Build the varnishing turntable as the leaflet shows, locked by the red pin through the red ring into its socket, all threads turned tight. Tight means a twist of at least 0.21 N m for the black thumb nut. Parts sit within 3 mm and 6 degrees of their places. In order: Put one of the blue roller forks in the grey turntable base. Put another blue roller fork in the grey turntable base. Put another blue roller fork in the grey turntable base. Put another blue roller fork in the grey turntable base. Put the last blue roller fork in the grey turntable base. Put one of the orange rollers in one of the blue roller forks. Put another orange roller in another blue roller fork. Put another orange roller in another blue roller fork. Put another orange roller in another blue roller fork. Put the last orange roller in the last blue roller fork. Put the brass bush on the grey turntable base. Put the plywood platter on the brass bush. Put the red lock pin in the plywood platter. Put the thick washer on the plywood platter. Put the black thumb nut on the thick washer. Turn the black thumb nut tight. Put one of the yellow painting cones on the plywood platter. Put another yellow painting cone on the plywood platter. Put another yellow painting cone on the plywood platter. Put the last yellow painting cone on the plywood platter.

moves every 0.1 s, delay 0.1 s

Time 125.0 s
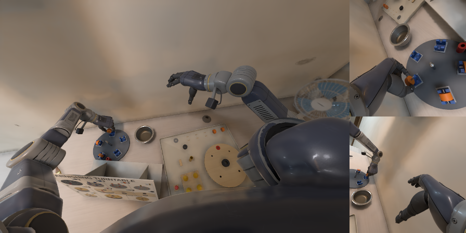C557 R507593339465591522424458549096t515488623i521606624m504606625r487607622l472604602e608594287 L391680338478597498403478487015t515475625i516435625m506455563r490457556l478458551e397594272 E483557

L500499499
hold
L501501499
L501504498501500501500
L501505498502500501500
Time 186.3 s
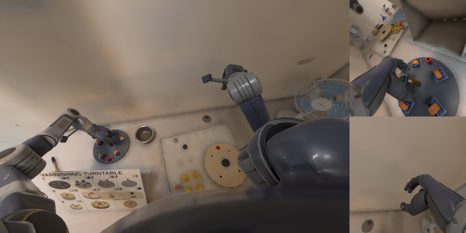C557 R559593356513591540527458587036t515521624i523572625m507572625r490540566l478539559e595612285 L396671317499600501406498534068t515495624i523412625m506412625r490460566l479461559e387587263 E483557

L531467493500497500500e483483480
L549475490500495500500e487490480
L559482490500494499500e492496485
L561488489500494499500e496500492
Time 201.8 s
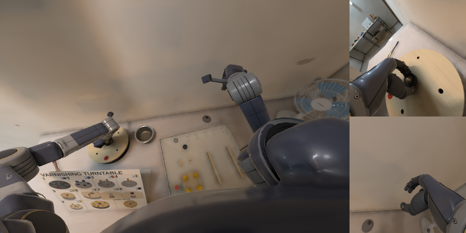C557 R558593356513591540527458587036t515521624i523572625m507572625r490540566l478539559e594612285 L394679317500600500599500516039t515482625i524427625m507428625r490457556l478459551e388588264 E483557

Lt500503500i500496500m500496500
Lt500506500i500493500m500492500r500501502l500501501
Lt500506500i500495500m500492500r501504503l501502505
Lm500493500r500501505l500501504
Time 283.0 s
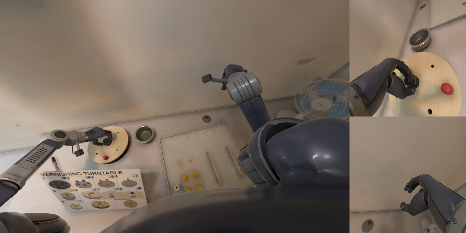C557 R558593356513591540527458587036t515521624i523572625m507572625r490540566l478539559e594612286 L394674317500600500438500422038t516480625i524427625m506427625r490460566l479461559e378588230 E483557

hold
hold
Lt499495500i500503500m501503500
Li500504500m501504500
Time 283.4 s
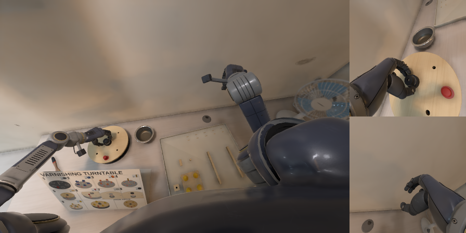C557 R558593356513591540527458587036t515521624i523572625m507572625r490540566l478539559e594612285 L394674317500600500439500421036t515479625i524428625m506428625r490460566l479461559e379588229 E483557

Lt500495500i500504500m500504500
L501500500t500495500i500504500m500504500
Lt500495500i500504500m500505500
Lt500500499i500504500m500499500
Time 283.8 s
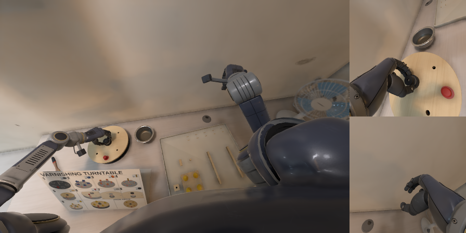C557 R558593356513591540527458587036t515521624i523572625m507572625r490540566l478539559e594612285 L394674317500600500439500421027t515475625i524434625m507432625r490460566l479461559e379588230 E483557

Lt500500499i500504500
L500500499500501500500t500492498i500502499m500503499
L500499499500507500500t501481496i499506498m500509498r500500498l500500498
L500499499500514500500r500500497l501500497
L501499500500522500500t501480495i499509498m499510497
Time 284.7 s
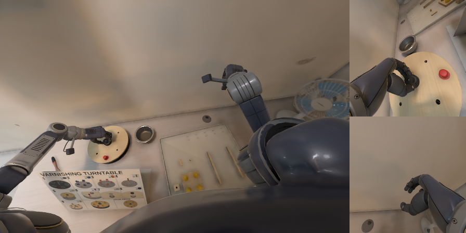C557 R558592356513591540527458587036t515521624i523572625m507572625r490540566l478539559e594612286 L394674317500600500406500465022t521471624i524434625m505435625r491460561l479460555e381590244 E483557

L501499500500521500500t494473490l500500498
L502499499500512500500r499499497l500499498
hold
Lt492473490i498513496l500499499
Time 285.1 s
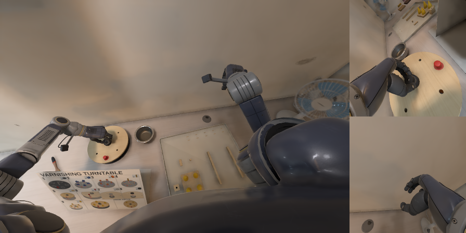C557 R559592356513591540527458587036t515521624i523572625m507572625r490540566l478539559e595612285 L394674317500600500401500483022t521471624i524435625m505435625r490459557l479459552e382589250 E483557

Lt491473490r500499499l500499499
Lt494480493i498510497m501509497
Lt497493498i500503499m500503499
L501499500t500501500i500499500m500499500r500501501l500501501
Lt500502500i500498500m500498500
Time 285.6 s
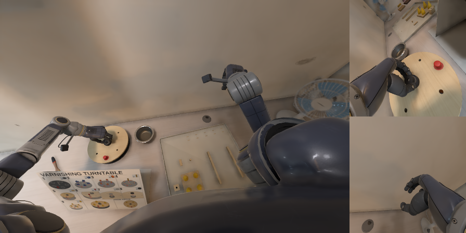C557 R559592356513591540527458587036t515521624i523572625m507572625r490540566l478539559e595612285 L394674317500600500401500483023t521473624i524434625m505435625r490458557l478458551e382589250 E483557

Lt500502500i500497500m500497500
Lt499503500i500496500m500496500
Lt496506500i500495500m500495500r500500502l501501502
Lt494506500m501496500r500499504l501502503
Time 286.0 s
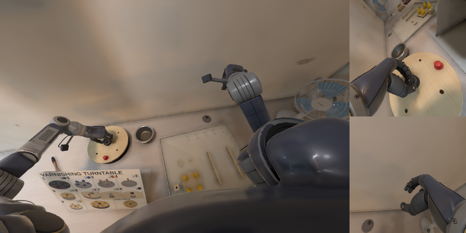C557 R558592356513591540527458587036t515521624i523572625m507572625r490540566l478539559e594612285 L394674317500600500401500483033t521477624i524429625m505429625r490459558l478460553e382589250 E483557

Lt495503500r500500504l501501505
Lt497500500
Lr500500502l500500503
Lr500500502
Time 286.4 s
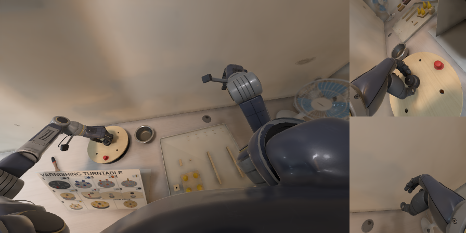C557 R559592356513591540527458587036t515521624i523572625m507572625r490540566l478539559e594612285 L394674317500600500401500483038t516480624i524427625m506427625r490459563l479461558e382589250 E483557

L501499499r500500502l500500502
Lr500500502
Lr500500502
hold
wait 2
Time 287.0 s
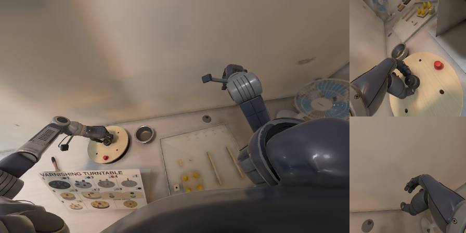C557 R558592356513591540527458587036t515521624i523572625m507572625r490540566l478539559e594612285 L394674317500600500401500483038t516480624i524427625m506427625r490459566l479461560e382589250 E483557

hold
L500499499500499500500
L500499499500491500500
L501500499500480500500
L501500498500467500500e493501465
L500500498500458500500
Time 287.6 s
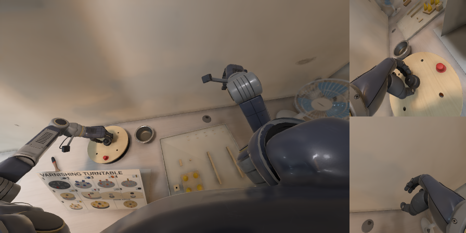C557 R559593356513591540527458587036t515521624i523572625m507572625r490540566l478539559e594612285 L394674317500600500410500456038t516480624i524427625m506427625r490459566l479461560e380590241 E483557

L500499498501461500500e495497464
L502499499501470500500
L501498500500483500500
hold
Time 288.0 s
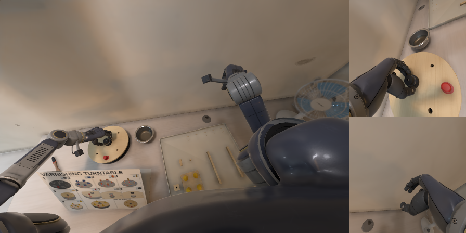C557 R558593356513591540527458587036t515521624i523572625m507572625r490540566l478539559e594612285 L394674318500600500438500421038t516480624i524427625m506427625r490459566l479461560e379588230 E483557

hold
hold
L500500498501500500500t499496500i500503500m500503500
Lt499495500m500504500
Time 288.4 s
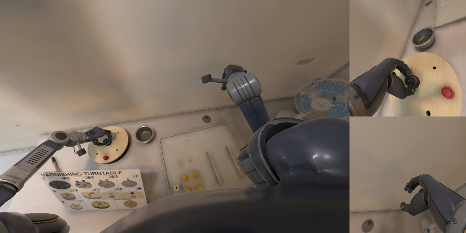C557 R558593356513591540527458587036t515521624i523572625m507572625r490540566l478539559e594612285 L394674317500600500439500421037t516480624i524427625m506427625r490459566l479461560e379589229 E483557

L501499499t500495500i500504500m500504500
Lt500496500i500503500m500504500
Lt500501500i500503500m500504500
Lt500501500i500503501m500504501
Li500503501m500499500
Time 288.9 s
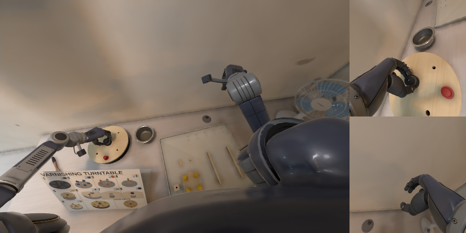C557 R558593356513591540527458587036t515521624i523572625m507572625r490540566l478539559e594612285 L394674317500600501439501421028t515477625i524433626m506434626r490459566l479461560e379589229 E483557

Li500505500
Li500507500
Lt501489498i499505499m500506499r500500499l500500499
Lt502482495i498508497m500510497r500500497l501500497
Lt501485496i498506497m500507498
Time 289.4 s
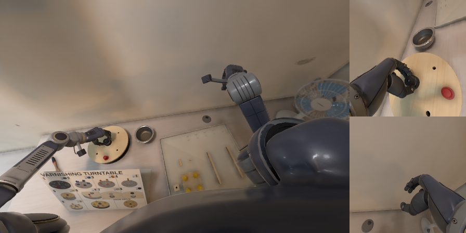C557 R558593356513591540527458587036t515521624i523572625m507572625r490540566l478539559e594612285 L394674317500600500439500421025t515475624i524436626m506434625r490459565l479461559e379589229 E483557

Lt501484496i499508497m500507498r500500497l501499497
Lt501482495i498510497m500509497r500500497l501500497
Lt501481495i498511497r500500497l500500498
Lr500500497l500500498
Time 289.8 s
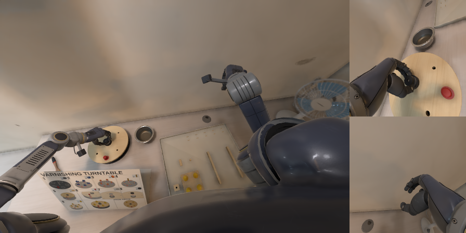C557 R558593356513591540527458587036t515521624i523572625m507572625r490540566l478539559e594612285 L394674317500600501439500421024t515474624i524436625m506434625r490460560l479461555e379589229 E483557

Lr500500497l500500498
hold
L499500500500501500500m500510496r500499498l500499498
L500499500500506500500
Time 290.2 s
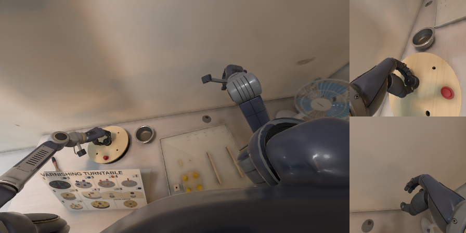C557 R558593356513591540527458587036t515521624i523572625m507572625r490540566l478539559e594612285 L394674317500600500438501421024t515474624i524436626m506434625r491459558l479460552e379589230 E483557

L500499499500513500500t501478493i498511496m499511496
L500500499500521500500t501475492i498513496m499512496r499499499l500499499
L500499499500527500500t500472491i498514495m500513495e502501526
L500499499500529500500i498515495r499499499
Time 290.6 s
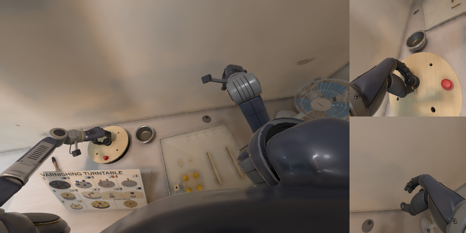C557 R558593356513591540527458587036t515521624i523572625m507572625r490540566l478539559e594612285 L394674317500600501419501442023t519473624i524435626m505436625r490458556l478459551e380590236 E483557

L501499499500529500500t497473491r500499499l500499500
L501499498500526500500t494474490
L501499498500520500500
L501499498500511501500t491474490m500510495
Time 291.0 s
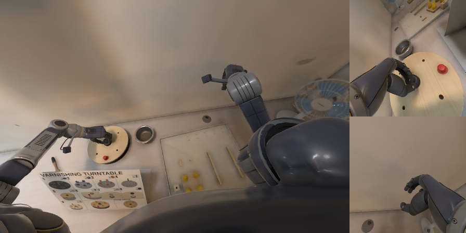C557 R559593356513591540527458587036t515521624i523572625m507572625r490540566l478539559e594612285 L394674317501600501403501475022t522473624i524435626m506437625r490457556l478458551e382590247 E483557

hold
L501499497500502500500
Lt489474490
L501499498
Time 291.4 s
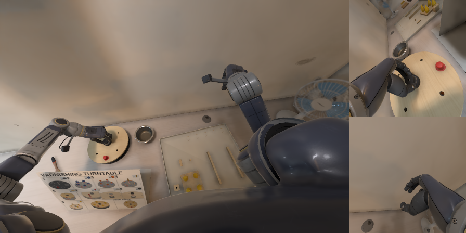C557 R559593356513591540527458587036t515521624i523572625m507572625r490540566l478539559e594612285 L394674317500600501402501478022t521473624i523435626m505437624r490457556l478458551e382590248 E483557

Lt496481494i499512496m501507497
Lt498493498i500504499m500503499
Lt501500500i500499500m500499500
Lt500502500i499498500m500498500
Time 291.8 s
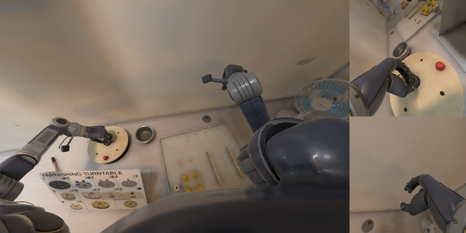C557 R559593356513591540527458587036t515521624i523572625m507572625r490540566l478539559e594612285 L394674318500600501402501478024t521474624i524434626m505436625r490457556l478458551e382590248 E483557

Lt500503500i499497500m500497500
Lt500503500i500496500m500496500
Lt497505500i500494500m501493500r500500503l501502503
Lt495503500r500501504l500501503
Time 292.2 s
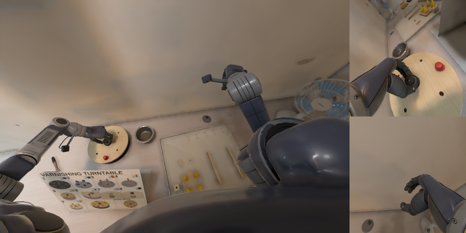C557 R559593356513591540527458587036t515521624i523572625m507572625r490540566l478539559e594612285 L394674317500600501402500479033t521478624i523429626m505431625r490457557l478458552e382590248 E483557

Lr500502507l500501504
Lt497500500r500501504l500501502
Lt498500500r500500503l500500502
Lr500500502l501501504
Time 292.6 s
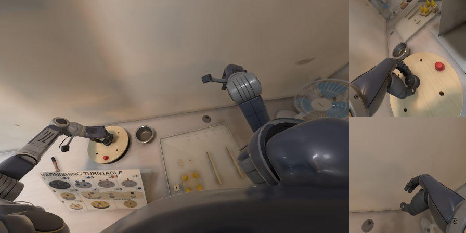C557 R558593356513591540527458587036t515521624i523572625m507572625r490540566l478539559e594612285 L394674317500600501402500479038t516480624i523426626m506427625r490459563l478460556e382590248 E483557

Lr500500502l501501503
Lr500500502l501501503
Lr500500502
Lt500504500i501496499m500495500r500501501
Lt500510500i501490499m500490500
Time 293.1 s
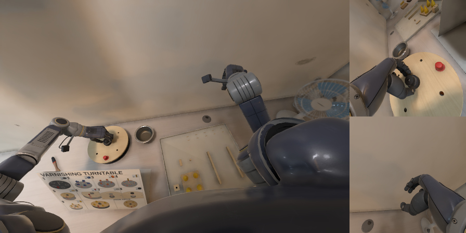C557 R558593356513591540527458587036t515521624i523572625m507572625r490540566l478539559e594612285 L394674317500600501402500479040t515481624i523425625m506426625r490459566l479461560e382590248 E483557

Li500491500
hold
hold
hold
hold
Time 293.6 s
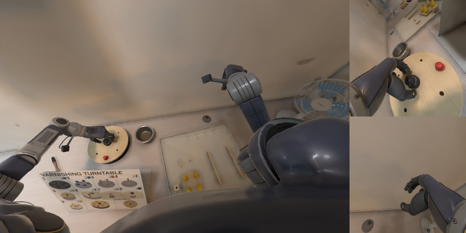C557 R558593356513591540527458587036t515521624i523572625m507572625r490540566l478539559e594612285 L394674317500600501402500479058t515490624i523416625m506417625r490460566l479461560e382590248 E483557

Le499496503
L500498499
L500497499
L501495499
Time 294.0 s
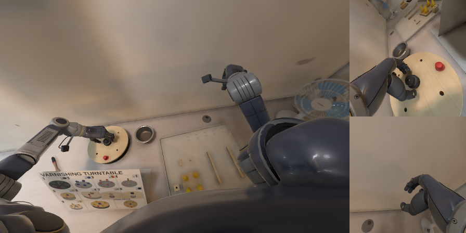C557 R558593356513591540527458587036t515521624i523572625m507572625r490540566l478539559e594612285 L394673317500600501402500479058t515490624i523416625m506417625r490460566l479461560e382589249 E483557

L502489499
L504483497500501500500
L518481492500505500500
L535482485500510500500
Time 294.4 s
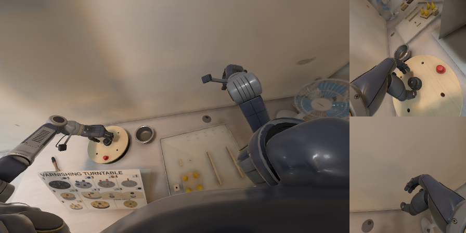C557 R559593356513591540527458587036t515521624i523572625m507572625r490540566l478539559e594612285 L397667316500600501402500482058t515490624i523416625m506417625r490460566l479461560e380586245 E483557

L548483480500515500500e494489492
L554483477500517500500e495488497
L557483476499517500500e497490501
L558484476499517500500e499493506
